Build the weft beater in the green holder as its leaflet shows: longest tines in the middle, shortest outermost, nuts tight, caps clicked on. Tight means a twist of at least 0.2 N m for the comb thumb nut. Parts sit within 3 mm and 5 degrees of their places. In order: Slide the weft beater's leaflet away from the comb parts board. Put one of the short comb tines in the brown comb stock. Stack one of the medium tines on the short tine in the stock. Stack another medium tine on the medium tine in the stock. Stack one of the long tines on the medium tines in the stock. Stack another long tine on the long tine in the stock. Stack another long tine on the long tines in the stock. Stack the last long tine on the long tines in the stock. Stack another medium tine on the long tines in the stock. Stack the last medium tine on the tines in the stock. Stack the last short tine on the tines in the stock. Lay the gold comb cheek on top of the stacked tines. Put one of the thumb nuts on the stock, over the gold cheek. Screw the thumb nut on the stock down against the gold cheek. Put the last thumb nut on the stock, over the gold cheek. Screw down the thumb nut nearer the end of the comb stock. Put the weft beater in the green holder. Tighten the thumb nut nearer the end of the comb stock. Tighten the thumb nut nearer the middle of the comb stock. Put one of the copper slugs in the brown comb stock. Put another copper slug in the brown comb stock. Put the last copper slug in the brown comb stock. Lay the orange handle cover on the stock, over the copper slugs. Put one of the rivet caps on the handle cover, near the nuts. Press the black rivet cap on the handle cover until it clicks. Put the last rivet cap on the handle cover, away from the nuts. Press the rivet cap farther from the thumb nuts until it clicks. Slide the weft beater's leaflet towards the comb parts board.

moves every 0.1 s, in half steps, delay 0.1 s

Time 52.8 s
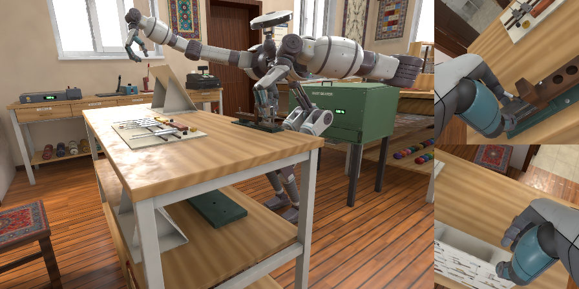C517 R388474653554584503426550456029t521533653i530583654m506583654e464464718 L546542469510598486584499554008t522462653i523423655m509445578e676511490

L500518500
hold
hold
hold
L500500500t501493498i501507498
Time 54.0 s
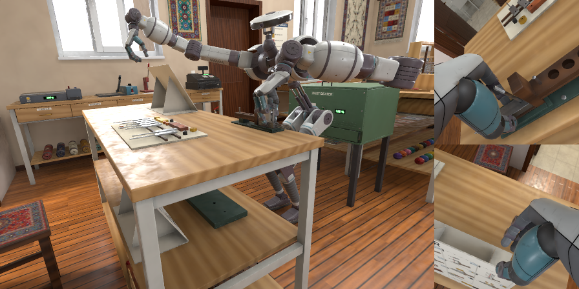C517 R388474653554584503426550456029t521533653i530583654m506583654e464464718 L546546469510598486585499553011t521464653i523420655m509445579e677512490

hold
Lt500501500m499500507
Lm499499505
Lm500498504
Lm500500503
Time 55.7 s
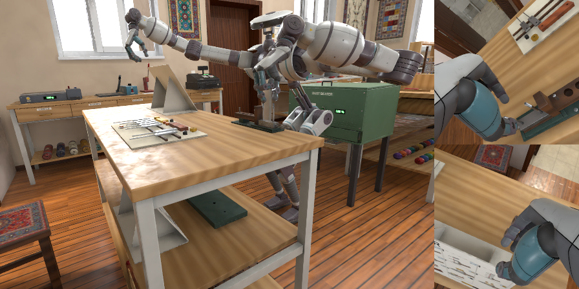C517 R388474653554584503426550456029t521533653i530583654m506583654e464464718 L546524469509599485585500552017t521469653i522415655m509446593e673507488

L429480496502534499500
L409498497502544499500
L398504496501550502500
L394506494501552502500
L394508494501552502500
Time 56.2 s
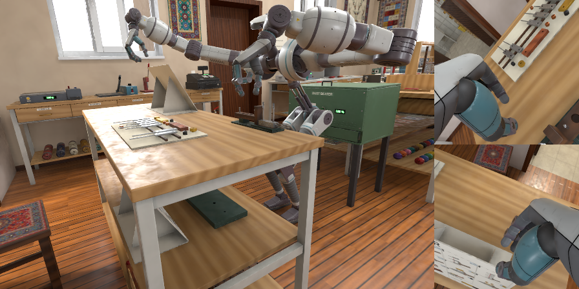C517 R388474653554584503426550456029t521533653i530583654m506583654e464464718 L525520468505599484598499520017t521469653i522415655m509446593e661490482

L395510496500552503500
L395516496501554504500e409432487
L394520494503554503500
L393526493501552502500
L394528491501552502500
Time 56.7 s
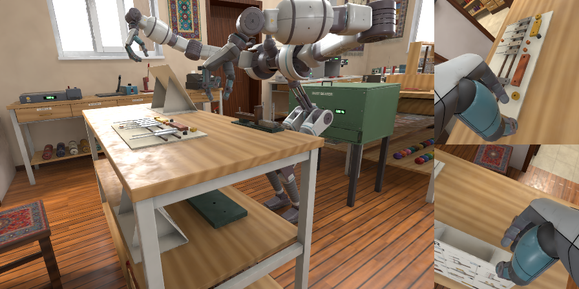C517 R388474653554584503426550456029t521533653i530583654m506583654e464464718 L497523467497599484596499473017t521468653i522415655m509446593e638469478

L394530494501552502500
L394534494501552502500
L394536494500552503500
L396538493500552503500
L401538493498548501500
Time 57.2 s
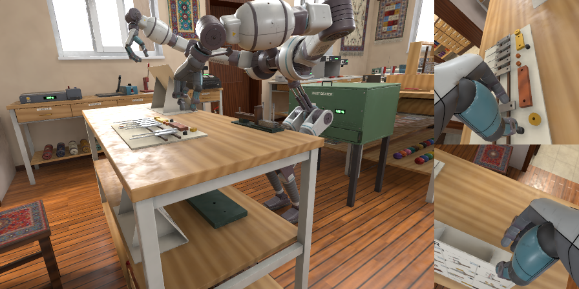C517 R388474653554584503426550456029t521533653i530583654m506583654e464464718 L470530466490599488574500433017t521468653i522415655m509446593e603465478

L412536495498542501500
L432528496498534501500
L455518499498522501500
L476508499498512501500
L490502498
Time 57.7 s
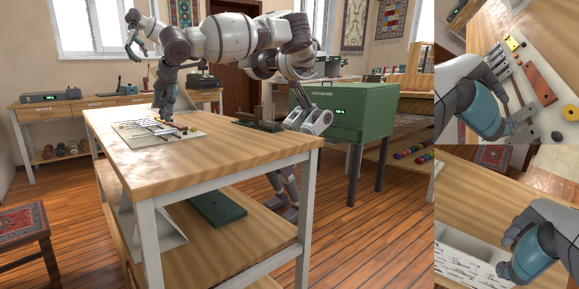C517 R388475653554584503426550456029t521533653i530583654m506583654e464464718 L451538465486599492550500413017t521469653i522415655m509446593e571474486

L499500498
hold
hold
L497516503500498500500
L495530504500496500500
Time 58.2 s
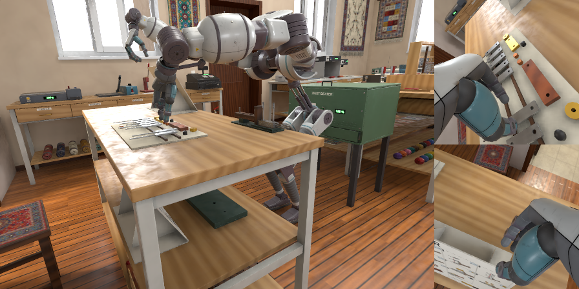C517 R388474653554584503426550456029t521533653i530583654m506583654e464464718 L451538465486599492549500413017t521469653i522415655m509446593e569474487

L495536504
L497530503
L500524503
L500518503
L500510500
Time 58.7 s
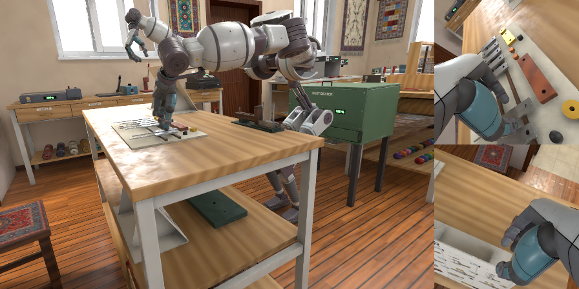C517 R388474653554584503426550456029t521533653i530583654m506583654e464464718 L450545466486599492551500414017t521469653i522415655m509446593e569477487

hold
hold
hold
L500502503
L498504507
L496504508
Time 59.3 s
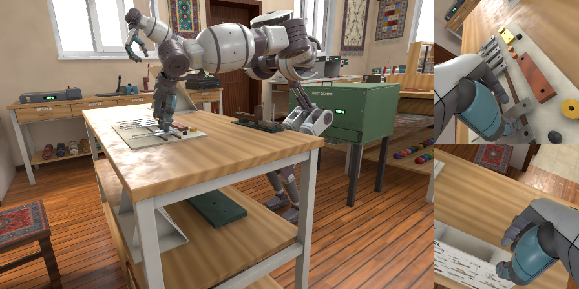C517 R388474653554584503426550456029t521533653i530583654m506583654e464464718 L450547466486599492551500414017t521468653i522415655m509446593e569478487

L495504509
L497508505
L500512500
L500512497
L500510500
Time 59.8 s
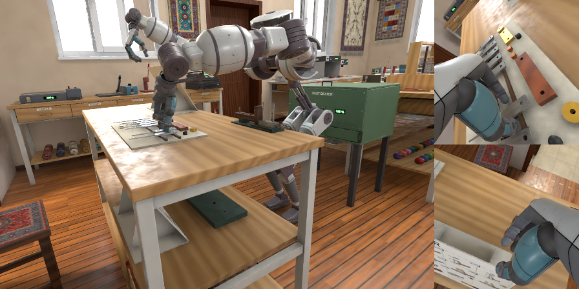C517 R388474653554584503426550456029t521533653i530583654m506583654e464464718 L449548467486599492551500414018t521469653i522415655m509446593e568479487

L500510500
hold
hold
Lt500498500i500503500
Lt500495500i501506500
Li501506500
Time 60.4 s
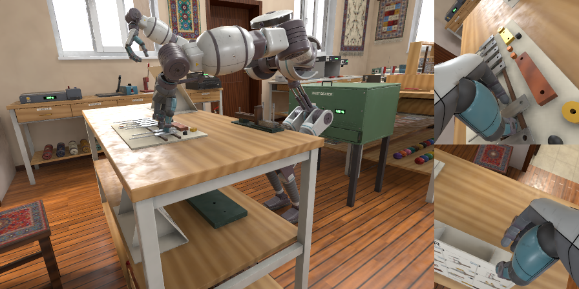C517 R388474653554584503426550456029t521533653i530583654m506583654e464464718 L449549467485599492551501414017t521468653i523416655m509446593e568479487

Lt501500500i501504500
Lt500496499i501507498m500500499
Lt501491498i502512497m500500497
Lt501486497i503516496m500501496
Lt501488497m500500496
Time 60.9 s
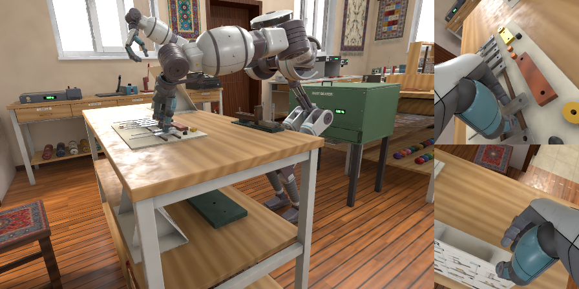C517 R388474653554584503426550456029t521533653i530583654m506583654e464464718 L449549468485599492551501414009t522463653i523422655m509446591e568479487

Li502514496m500500496
Lt501488497i502514496m500500496
Lm500500496
Lm500500496
hold
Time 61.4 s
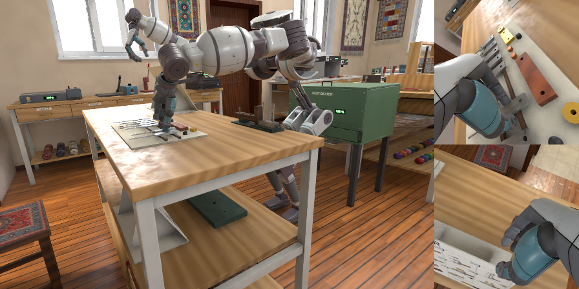C517 R388474653554584503426550456029t521533653i530583654m506583654e464464718 L449549468485599492551501414007t522462653i524423655m509446585e568479487

L503506497m500500496
L503492497
L503474497
L513452500499494498500m500498499
L530442501499486498500t501492498i501509498m500498499
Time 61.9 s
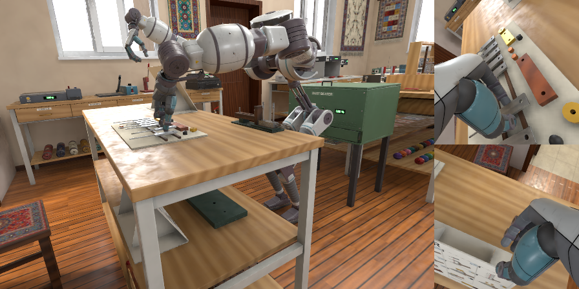C517 R388474653554584503426550456029t521533653i530583654m506583654e464464718 L450546467486599492551500414007t521462653i524423655m509446579e569478487

L558442501500472500500t501493498i501508498
L582448502500462500500t501492498i501510497
L598452502500456500500t501490498i501511497
L602452504501454502500t502488497i502512496
L603456503501452502500t502487497i502513496
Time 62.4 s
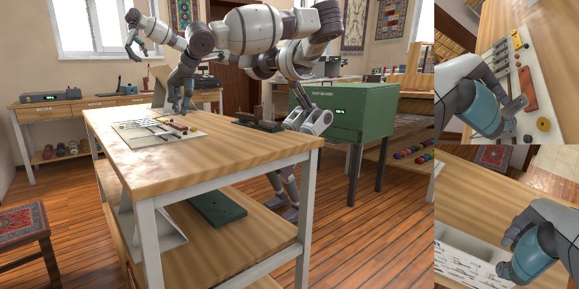C517 R388474653554584503426550456029t521533653i530583654m506583654e464464718 L468532467490599487574499433008t521462653i523423655m509444579e594467480

L605460504502450499500
L605468504502450499500t502487496
L602474504500452500500
L603480503500452500500
L602484504502450499500
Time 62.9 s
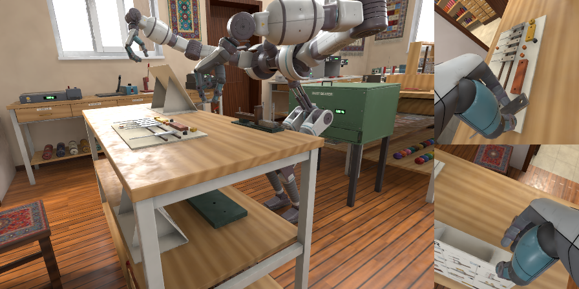C517 R388474653555584503426550456029t521533653i530583654m506583654e464464718 L495524468495598483596500471008t522462653i524423655m509444579e630464478

L603488503502450499500
L602492501500450497500
L604494500500450497500
L604496500500450497500
L604496500500450497500
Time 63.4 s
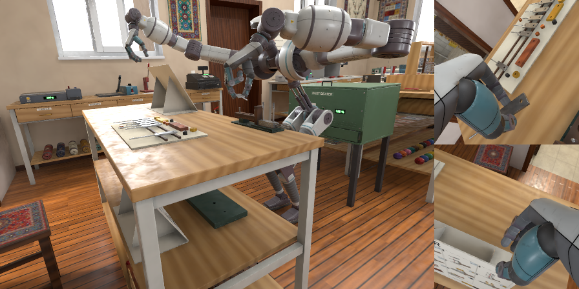C517 R388474653554584503426550456029t521533653i530583654m506583654e464464718 L522521469502599484599500515008t522462653i524423655m509444579e657483480

L601496500500452497500e553588524
L590502499499458496500
L574512499499464496500
L546520499499478496500
L523524499499490496500
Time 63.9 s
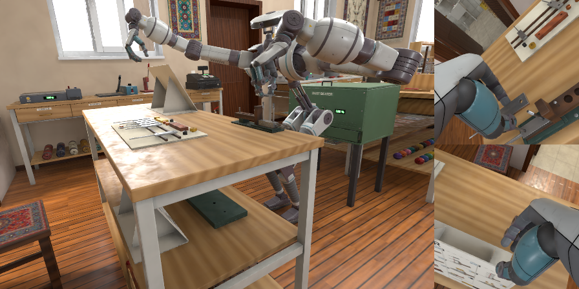C517 R388474653554584503426550456029t521533653i530583654m506583654e464464718 L543522469507599485588501548008t522462653i524423655m509444579e671506487

L507518499
hold
hold
hold
L500500497
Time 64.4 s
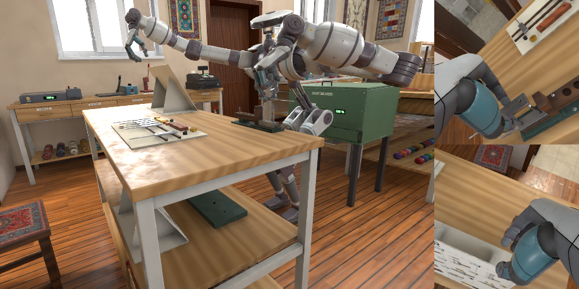C517 R388474653554584503426550456029t521533653i530583654m506583654e464464718 L546525469509598485586500551008t522462653i524423655m509444579e672509488

L499504496499498498500
L499508496
L499510498
L500510500
L500510500
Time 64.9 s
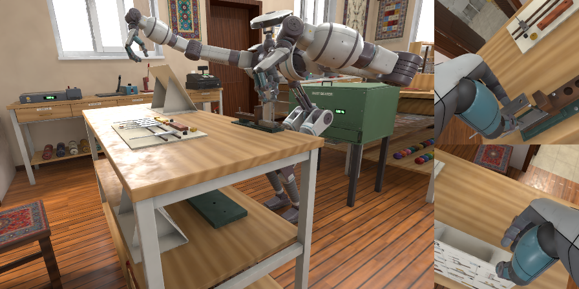C517 R388474653554584503426550456029t521533653i530583654m506583654e464464718 L546527469510598485585499552008t522462653i524423655m509444579e672509488

L500512500
L500512500
L501512502
L501510502
L500510500
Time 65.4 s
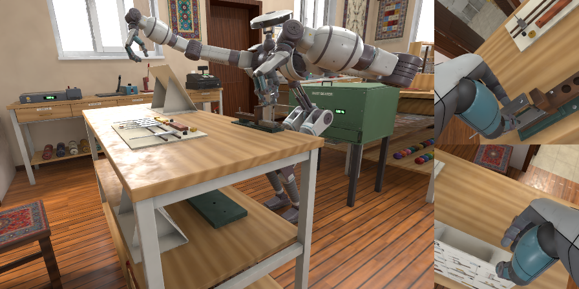C517 R388474653554584503426550456029t521533653i530583654m506583654e464464718 L546530469510598485585499552008t522462653i524423655m509444579e673510488

L500510500
L500512500
L500512500
L500510500
L500510500
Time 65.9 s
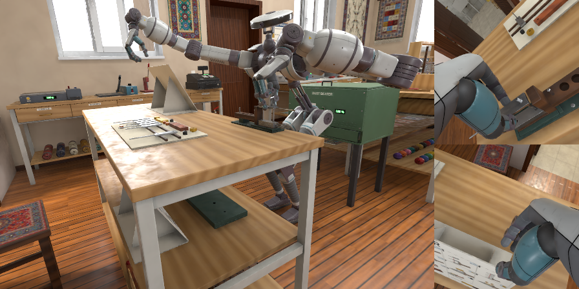C517 R388474653554584503426550456029t521533653i530583654m506583654e464464718 L546533469510598485585499552008t522462653i524423655m509444579e673511489

L500508500
L500498500
hold
hold
hold
